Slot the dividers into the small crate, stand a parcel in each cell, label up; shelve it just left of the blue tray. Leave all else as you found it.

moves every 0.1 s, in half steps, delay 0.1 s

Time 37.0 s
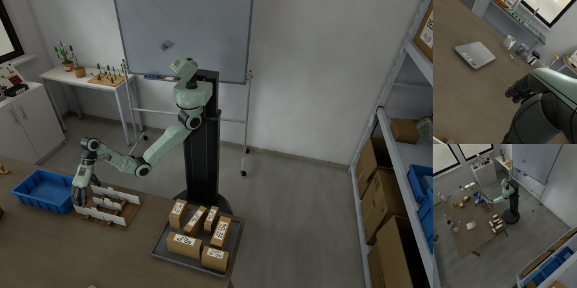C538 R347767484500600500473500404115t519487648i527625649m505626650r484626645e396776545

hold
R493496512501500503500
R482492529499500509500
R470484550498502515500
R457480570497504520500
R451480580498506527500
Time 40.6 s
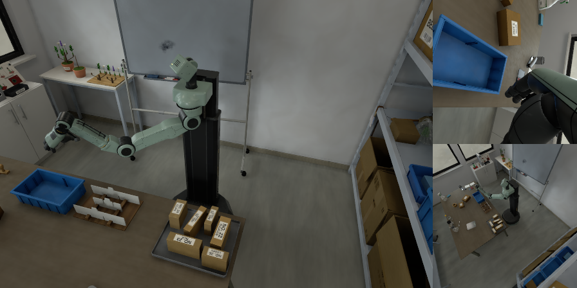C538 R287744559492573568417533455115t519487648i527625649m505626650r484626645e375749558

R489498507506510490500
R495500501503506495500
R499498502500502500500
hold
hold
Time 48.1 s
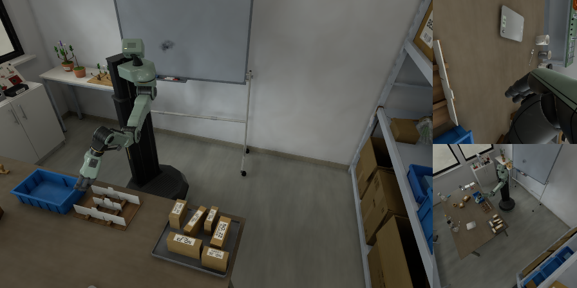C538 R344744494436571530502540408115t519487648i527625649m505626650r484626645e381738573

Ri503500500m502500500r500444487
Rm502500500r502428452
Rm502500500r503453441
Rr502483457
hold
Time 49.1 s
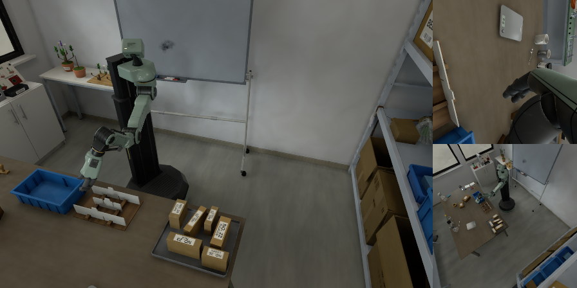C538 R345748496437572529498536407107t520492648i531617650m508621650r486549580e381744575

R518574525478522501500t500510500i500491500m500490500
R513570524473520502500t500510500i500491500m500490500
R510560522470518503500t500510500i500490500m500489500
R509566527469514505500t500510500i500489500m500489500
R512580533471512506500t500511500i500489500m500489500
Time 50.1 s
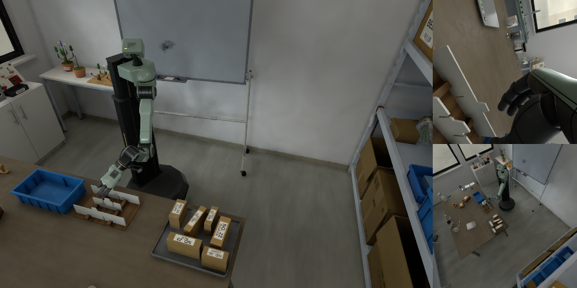C538 R352789510439579511474494404045t520522649i531585650m508588650r486549580e389792602

R503548507499502502500t500510500i500495500m500495500
R502526501t500504500m500495500
Rt500504500
R500500500t500504499i500497499m500497499
Rt500501500i500499500m500499500
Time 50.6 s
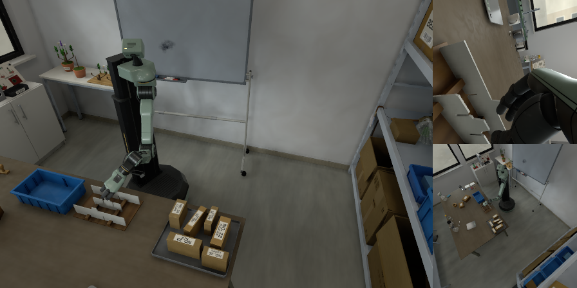C538 R353798512439578511473492404025t520534649i531577650m508577650r486549580e390798608

R500502500t500501500
R497516501i500501500m500501500
R492530502
R489540503
R490544501
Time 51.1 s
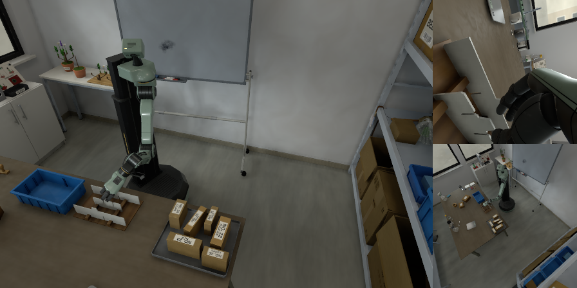C538 R352802512439578511473493404024t520534649i531577650m508578650r486549580e389799610

R490540501
R490534501500502500500
R495520501
hold
hold
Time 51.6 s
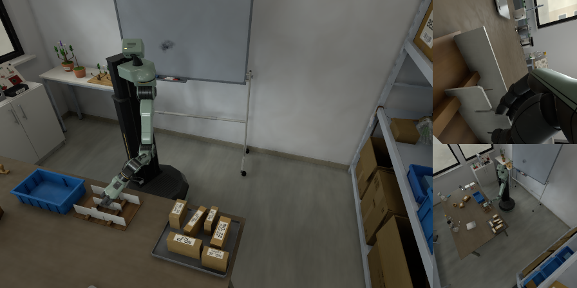C538 R350811512439578512472493404024t520534649i531578650m508578650r486549580e388802613

Rt500502500i500499500m500499500
Rt500505500i500496500m500496500
hold
Rt499505500i500496500m500496500
Rt499504500i500496500m500496500
Rt500504500i500496500m500496500
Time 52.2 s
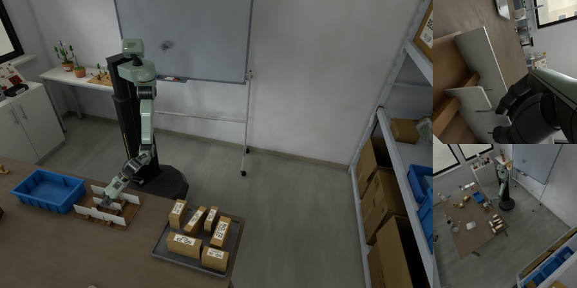C538 R350811512439578511472493404015t520540649i531573650m508574650r486549580e388802613

Rt500505500i500495500m500496500
Rt500505500i500495500m500496500
Rt500505500i500495500m500495500
Rt500505500i500495500m500495500
Rt500502499i500499500m500500499
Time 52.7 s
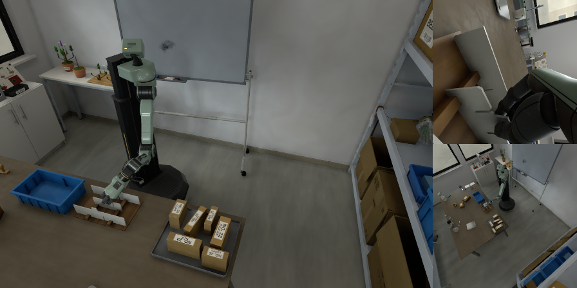C538 R350811512439578511472493404002t519546649i531567650m508568650r486549580e388802613

Rt501507497i499498498m500499498r500500499
Rt501512496i498496498m500496498r500500496
Rt501513496i498494498m500494498
Rr500500496
Ri499493498r500500497
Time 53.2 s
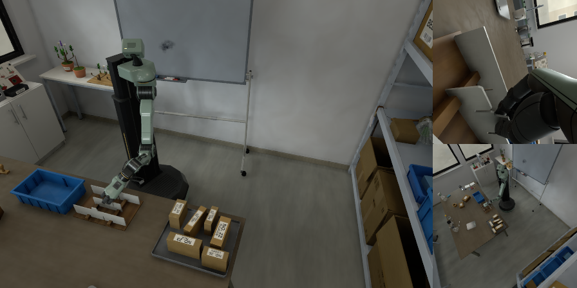C538 R350811512439578512472493404000t519548649i530566650m508567650r486549576e388802613

Rr500500497
Rr500501497
hold
R500496500r500501497
R500480500
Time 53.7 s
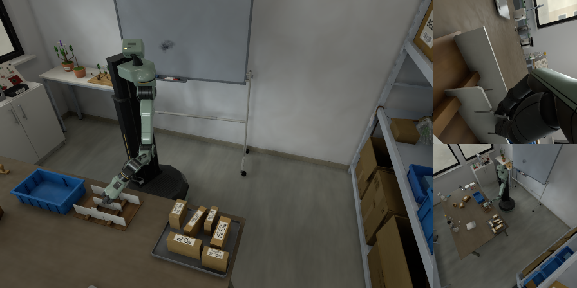C538 R350811512439578512472493404000t519548649i531565650m509567650r486550571e388802613

R500460500r500501497
R497446501500498500500
R489440503
R466442510500492500500
R438448516500486500500
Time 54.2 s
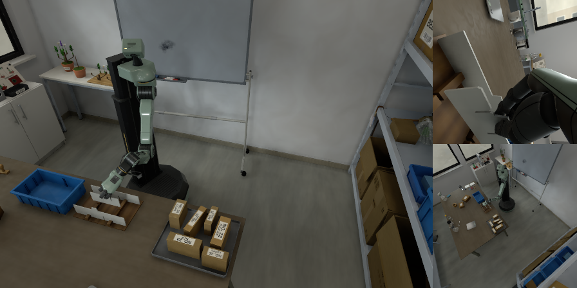C538 R348798512439578510474492404000t519548649i531565650m509567650r486551568e388799610

R418450523501482498500
R410450525501478498500
R406452527500474500500
R404458531500470500500
R408466533500466500500
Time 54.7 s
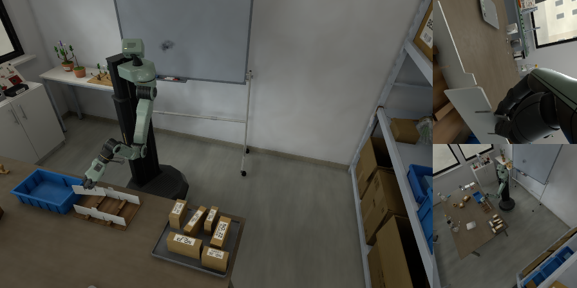C538 R325785518438579497495493400000t519548649i531565650m509567650r486551568e374799610

R415476532498464499500
R423482530498464499500
R428486529500464500500
R431490528500464500500
R432492527501464498500
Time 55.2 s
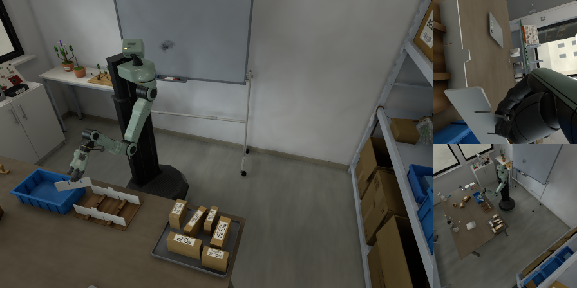C538 R303779525443578476530493405000t519548649i531565650m509567650r486551568e354797616

R433494525501462498500
R436494524501462498500
R437494523498464499500
R439496524498464499500
R440498522501464498500
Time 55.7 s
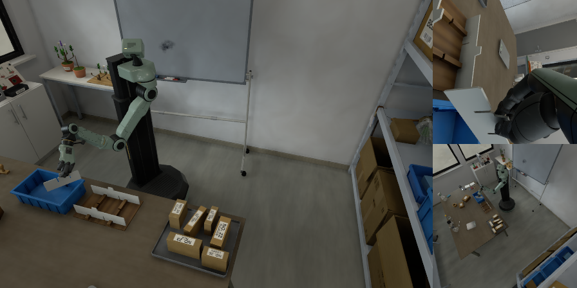C538 R285777531455578457561493421000t519548649i531565650m509567650r486551568e336791621

R442498518501464498500
R443498517500464500500
R445500518500464500500
R448500515501466498500
R452500513500468500500
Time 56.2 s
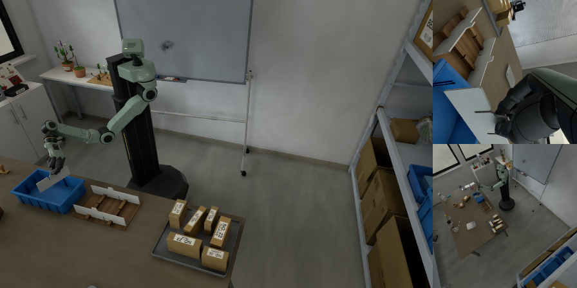C538 R270777536473579445585492447000t519548649i531565650m509567650r486551568e319777624

R458502512502472501500
R463506510502476501500
R468510511500478500500
R476520509500484500500
R488530504502492501500
